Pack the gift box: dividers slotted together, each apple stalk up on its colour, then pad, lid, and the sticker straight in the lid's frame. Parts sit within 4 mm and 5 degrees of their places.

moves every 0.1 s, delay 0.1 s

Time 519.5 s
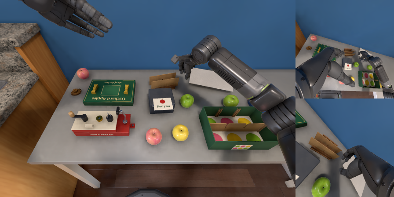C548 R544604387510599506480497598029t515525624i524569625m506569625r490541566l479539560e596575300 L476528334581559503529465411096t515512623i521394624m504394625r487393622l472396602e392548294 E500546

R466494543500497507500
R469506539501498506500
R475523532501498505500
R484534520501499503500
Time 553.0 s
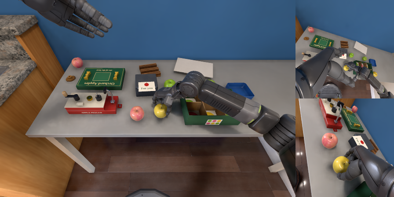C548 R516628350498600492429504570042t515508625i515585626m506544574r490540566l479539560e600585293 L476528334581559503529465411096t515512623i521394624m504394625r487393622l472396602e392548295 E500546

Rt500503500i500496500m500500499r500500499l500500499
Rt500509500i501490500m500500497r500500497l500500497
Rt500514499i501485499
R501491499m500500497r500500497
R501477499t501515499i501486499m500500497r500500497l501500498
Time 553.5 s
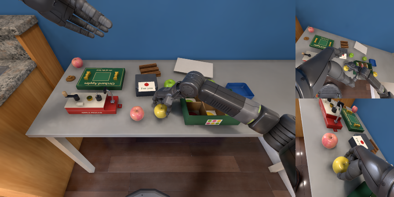C548 R516628350498600492429504570040t515508625i515582626m506544572r490540564l479540557e599585293 L476528335581559503529465411096t515512623i521394624m504394625r487393622l472396602e392548295 E500546

R507462499m500500497l501500498e508481504
R518453498i501485498m500500497r500500497l500500498e515475501
R532454497m500500497r500500497l500500498
R544463496
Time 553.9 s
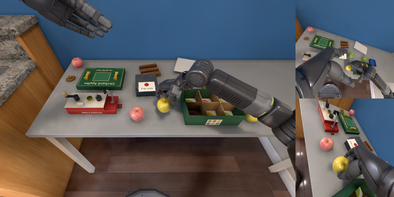C548 R521613349498600492429504570039t516509625i515582626m506544568r490540560l479540555e603579294 L476528334581559503529465411096t515512623i521394624m504394625r487393622l472396602e392548294 E500546

R552471496m500500497r500501497l500501498
R556476496
R556478495m500500497l500501498
R556479495m500501498r499501499
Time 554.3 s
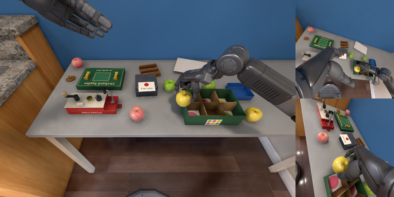C548 R542602348498600492429504570039t516509625i515582625m506544565r491541557l479541553e615572286 L476528335581559503529465411096t515512623i521394624m504394625r487393622l472396602e392548295 E500546

R556478495
R556478496
R552490496t500515499r500501499l500501499
R546510496
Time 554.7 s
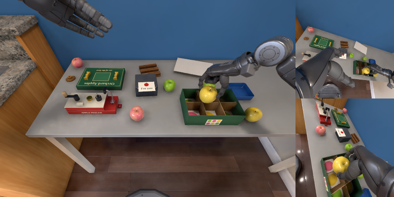C548 R564594347497600492429504570040t516509625i515582625m506545563r490542557l478541552e625566275 L476528335581559503529465411096t515512623i521394624m504394625r487393622l472396602e392548295 E500546

R532526496499500500500
R516530498e506503487
R504524499
hold
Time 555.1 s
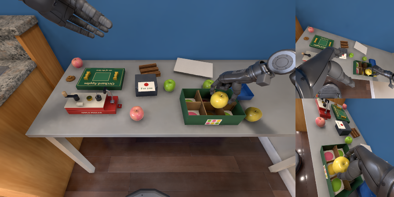C548 R576604346497600491429504570040t515509625i515582625m506545563r490542556l478542551e629566267 L476528335581559503529465411096t515512623i521394624m504394625r487393622l472396602e392548295 E500546

hold
R499498499
R499499499
hold
hold
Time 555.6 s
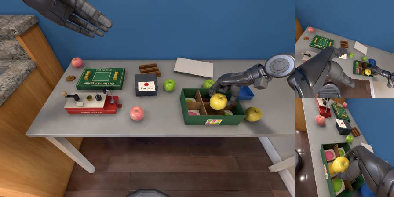C548 R576606346497600491429504570040t515509625i515582625m506545563r490542556l478542551e629567266 L476528335581559503529465411096t515512623i521394624m504394625r487393622l472396602e392548295 E500546

R498498499
hold
R498498499
hold
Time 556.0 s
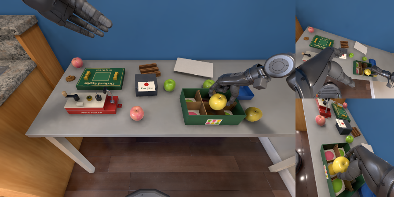C548 R575606346497600491429504570040t515509625i515582625m506545563r490542556l478542551e629567266 L476528335581559503529465411096t515512623i521394624m504394625r487393622l472396602e392548295 E500546

hold
hold
R499511499
R500524499
R500534498
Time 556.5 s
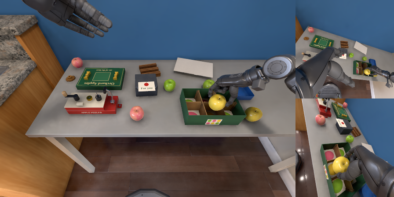C548 R575609346497600491429504570040t515509625i515582625m506545563r490542556l478542551e629567266 L476528335581559503529465411096t515512623i521394624m504394625r487393622l472396602e392548295 E500546

R500534499501501500500
R499529499
R499521499
R499515499
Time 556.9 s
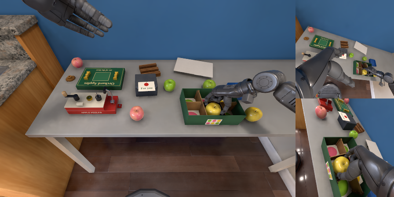C548 R575622346497600492430504571040t515509625i515582625m506545563r490542556l478542551e629571265 L476528335581559503529465411096t515512623i521394624m504394625r487393622l472396602e392548295 E500546

R499511499
hold
R500501499
hold
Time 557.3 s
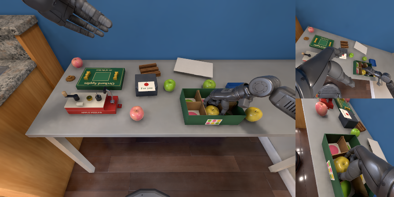C548 R575626346497600492430504571040t515509625i515582625m506545563r490542556l478542551e628573265 L476528335581559503529465411096t515512623i521394624m504394625r487393622l472396602e392548295 E500546

hold
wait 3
R499497499
hold
hold
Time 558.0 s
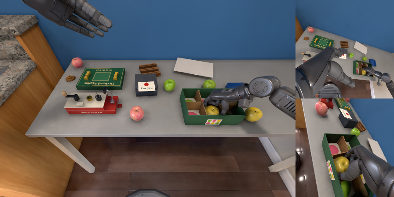C548 R575626346497600492430504571040t515509625i515582625m506545563r490542556l478542551e628573265 L476528335581559503529465411096t515512623i521394624m504394625r487393622l472396602e392548295 E500546

hold
R500498499t501511499i501490499r500501500
Rt500504500i500496500r500501500
R500497499t500499500i500501500r500499500
R499495499r500499500
R499486499
R499477499
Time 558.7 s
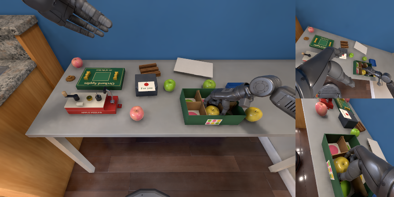C548 R576625346497600492430504571041t515507625i515583625m506545563r490542556l478542551e628573265 L476528335581559503529465411096t515512623i521394624m504394625r487393622l472396602e392548295 E500546

R499467499t500501500i500502500m500499502r500500502l500499501
R499463499t500502500m500499506r500499504l500498504
R500465499t500501500m500498507r500497504l500499503
R500474499m500499507r500499506l501499505
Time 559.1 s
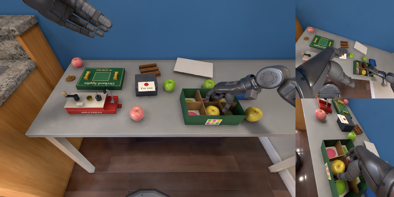C548 R575614346497600492430504571041t515508625i515584625m506544565r490542558l478541552e629570265 L476528335581559503529465411096t515512623i521394624m504394625r487393622l472396602e392548295 E500546

R500485499m500500505e501493501
R499493499m500501504l500500503
Rr500500502l500500502
Rr500500502l500500502
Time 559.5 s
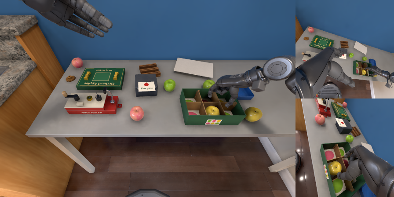C548 R576607346497600492430504571040t515509625i515585625m506543573r490540564l479540557e630567266 L476528335581559503529465411096t515512623i521394624m504394625r487393622l472396602e392548295 E500546

Rr500500502
R492499499t500494500i500507500
R478498499t500491500i500509500l500499501
R462497499501499501500
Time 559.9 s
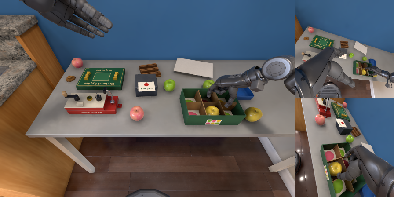C548 R574607346497600492430504571045t515506625i515588626m506544574r490540566l478540559e629567266 L476528335581559503529465411096t515512623i521394624m504394625r487393622l472396602e392548295 E500546

R449496499
R441495499501500501500
R438495499501500501500
R439495499501500501500e476507531
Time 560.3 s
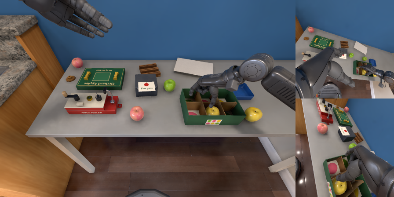C548 R553606346496600493429502571054t515500625i515593625m506544574r490540566l478539560e624571274 L476528335581559503529465411096t515512623i521394624m504394625r487393622l472396602e392548295 E500546

R440495498501500501500
R440495498502500502500
R440496498
R440495499502500501500
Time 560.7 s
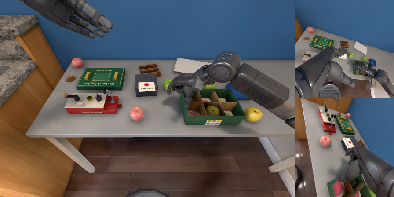C548 R529605346494600494429500571054t515500625i515593625m506544574r490540566l478539560e613574287 L476529335581559503529465411096t515512623i521394624m504394625r487393622l472396602e392548295 E500546

R441495499502500501500
R440496498
R441497498501500501500e456502526
R445508499501500502500e459505520
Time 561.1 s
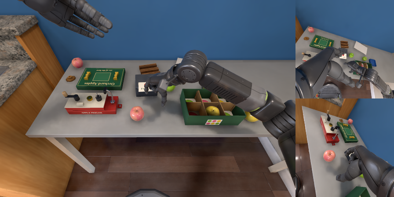C548 R504604346493600496429498571054t515500625i515593625m506544574r490540566l478539560e597577299 L476529335581559503529465411096t515512623i521394624m504394625r487393622l472396602e392548295 E500546

R455524499
R470535499501500501500
R487535498
R498526499
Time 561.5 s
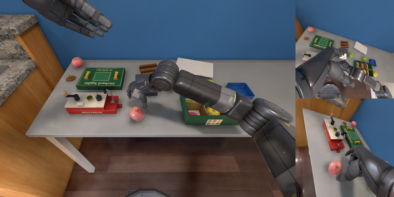C548 R488613345492600496429497570054t515500625i515593625m506544574r490540566l478539560e583581304 L476528334581559503529465411096t515512623i521394624m504394625r487393622l472396602e393548295 E500546

R501512499
hold
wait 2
R501499499
R502500499
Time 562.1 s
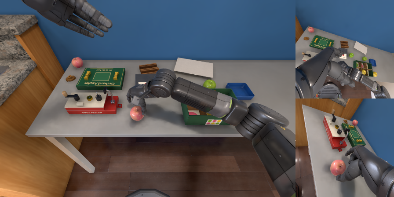C548 R488618345492600497429496570054t515500625i515593625m506544574r490540566l478539560e582585303 L476528334581559503529465411096t515512623i521394624m504394625r487393622l472396602e392548295 E500546

R503500499
hold
hold
hold
R500508499t500503500i500495500
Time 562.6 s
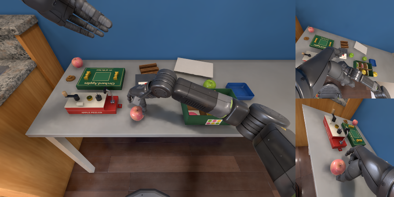C548 R488619345492600497429496570054t515500625i515593625m506544574r490540566l478539560e583585302 L476528334581559503529465411096t515512623i521394624m504394625r487393622l472396602e392548295 E500546

R500517499
R501521499t500503500i500495500
R501518499t500503500i500495500
R501512499i500495500
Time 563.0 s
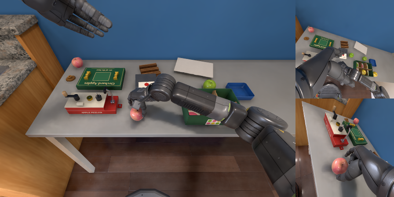C548 R488624345492600497429496570049t516503625i515589625m506544574r490540566l478539560e582587301 L476528334581559503529465411096t515512623i521394624m504394625r487393622l472396602e392548295 E500546

Rt500503500i500495500
Rt500503500i500501500
Ri500502500
Rt500499500i500499500
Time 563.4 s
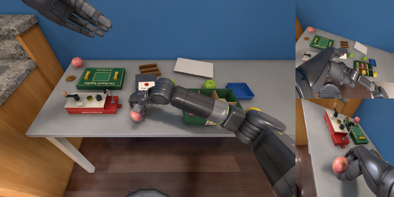C548 R488627345492600497429496570044t516505625i515584625m506544574r490540566l478539560e582589300 L476528334581559503529465411096t515512623i521394624m504394625r487393622l472396602e392548295 E500546

Rt500504500i500491500m500500499r500500499l501500499
Rt500510500i501486499m500500497r500500497l501500497
Rt500514500i501485499
Rm500500497r500500497l501500497
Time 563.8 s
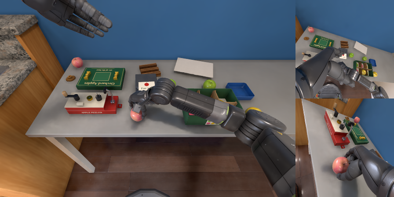C548 R488627345492600497429496570042t515506625i515582626m506544573r490540565l479539559e582589300 L476528334581559503529465411096t515512623i521394624m504394625r487393622l472396602e392548295 E500546

R501492499t501515499i501486498m500500497r500500497l501501497
R501480499m500500497
R507465501m500500497r500500497l500500498
R517455504m500500497r500500497l500500498
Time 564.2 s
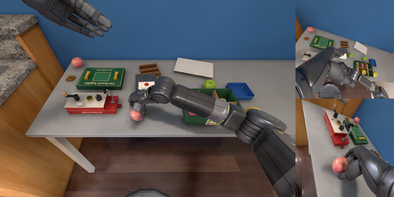C548 R488625345492600497429496570040t515507625i515581625m506544569r491540561l479540555e582588301 L476528334581559503529465411096t515512623i521394624m504394625r487393622l472396602e392548295 E500546

R531457506
R543468509t500515499m500500497r499501498l500501498e532479494
R551478511
R554483512
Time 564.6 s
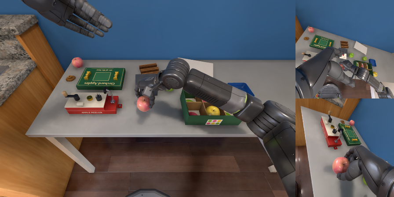C548 R499609348492600497429496570040t516507625i515581625m506544566r490540558l479540553e591580301 L476528334581559503529465411096t515512623i521394624m504394625r487393622l472396602e393548295 E500546

R554485512i501486499m500501498r500501499l500501499
R554485512
R553485511
R554485512r500501499l500501499
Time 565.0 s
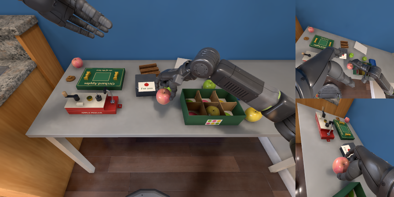C548 R520603353491600497429496570041t515507625i515581625m506545563r490541557l478541551e604575294 L476528334581559503529465411096t515512623i521394624m504394625r487393622l472396602e392548295 E500546

R554486512
R554486512
R553485512e519488485
R553485512e516488487
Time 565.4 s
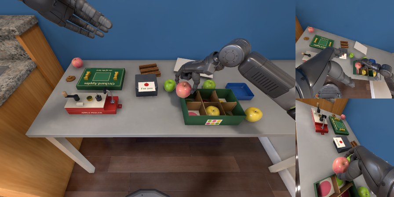C548 R542598358491600497429496570041t515507625i515581626m506545563r490542556l478542551e614571287 L476528335581559503529465411096t515512623i521394624m504394625r487393622l472396602e392548295 E500546

R553486511e513490488
R553488511e510492490
R548499511
R541517509
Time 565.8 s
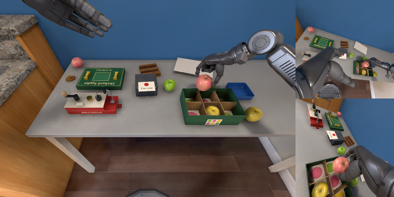C548 R564593363491600497429496570041t515507625i515581626m506545563r490542556l478542551e619567283 L476528334581559503529465411096t515512623i521394624m504394625r487393622l472396602e392548295 E500546

R527530506
R513532502
R503523500
R499511499
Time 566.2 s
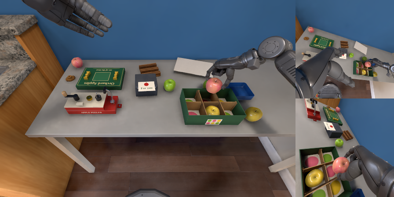C548 R576602366491600497429496570041t515507625i515581626m506545563r490542556l478542551e620569280 L476528334581559503529465411096t515512623i521394624m504394625r487393622l472396602e392548295 E500546

hold
hold
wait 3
R498497499
R497497499
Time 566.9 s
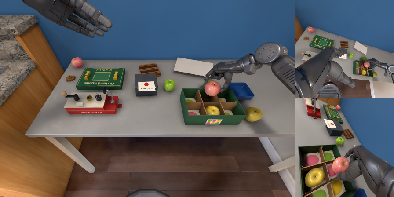C548 R576606366492600497429496570041t515507625i515581626m506545563r490542556l478542551e620571280 L476528334581559503529465411096t515512623i521394624m504394625r487393622l472396602e392548295 E500546

hold
Rt502514499r500501500
hold
hold
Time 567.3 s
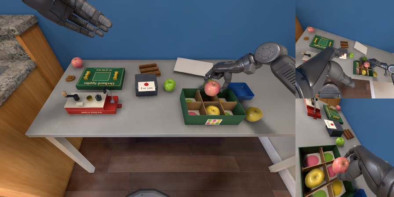C548 R575605366492600497429496570041t515507625i515581626m506545563r490542556l478542551e620571280 L476528334581559503529465411096t515512623i521394624m504394625r487393622l472396602e392548295 E500546

R500511499
R500524499
R500534499
R500534499501501500500
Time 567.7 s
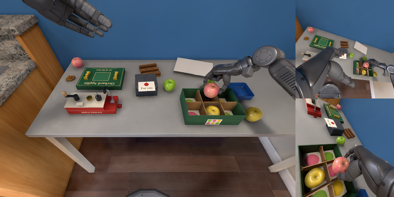C548 R576608367492600497429496570041t516507624i515581626m506545563r490543556l478542550e620573279 L476528334581559503529465411096t515512623i521394624m504394625r487393622l472396602e392548295 E500546

R500529499
R500522499
R499514499
R499511499e499501500
